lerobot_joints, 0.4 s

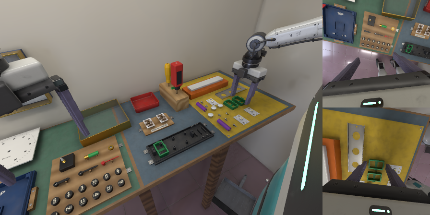R joints 79 97 -99 100 -92 70 -64, 315 -552 31, 0 0 -100, -93 37 0, 74. L joints 109 34 -96 93 -75 93 -122, 478 156 243, 0 0 -100, 0 -100 0, 128. Torso joints 391. Base. Camera 179 126 474, 56 -55 -62, -74 -66 -9
{"right_j1.pos": 78.7, "right_j2.pos": 96.7, "right_j3.pos": -99.3, "right_j4.pos": 100.2, "right_j5.pos": -92.2, "right_j6.pos": 69.6, "right_j7.pos": -64.4, "right_grip.pos": 58, "left_j1.pos": 108.6, "left_j2.pos": 34.5, "left_j3.pos": -96.3, "left_j4.pos": 93.0, "left_j5.pos": -74.6, "left_j6.pos": 93.5, "left_j7.pos": -121.7, "left_grip.pos": 100, "t1.pos": 390.9, "forward.pos": 0.0, "left.pos": 0.0, "turn_left.pos": 0.0}

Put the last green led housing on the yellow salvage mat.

{"right_j1.pos": 79.9, "right_j2.pos": 95.5, "right_j3.pos": -94.4, "right_j4.pos": 108.5, "right_j5.pos": -93.5, "right_j6.pos": 76.0, "right_j7.pos": -54.8, "right_grip.pos": 58, "left_j1.pos": 108.5, "left_j2.pos": 34.4, "left_j3.pos": -96.3, "left_j4.pos": 92.9, "left_j5.pos": -74.6, "left_j6.pos": 93.5, "left_j7.pos": -121.7, "left_grip.pos": 100, "t1.pos": 390.9, "forward.pos": 0.0, "left.pos": 0.0, "turn_left.pos": 0.0}
